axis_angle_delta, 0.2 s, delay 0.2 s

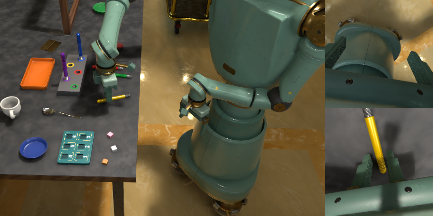R 556 -216 828, 0 -1 -100, 36 93 -1, 26. L 284 -22 665, 0 0 -100, 0 -100 0, 110. Camera 1046 564 1712, -49 -50 -72, -76 65 7

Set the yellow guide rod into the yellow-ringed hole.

right position: 0.0 0.0 -1.5; rotation: 0.05 -0.97 0.24 0.2
left position: 0.0 0.0 0.0
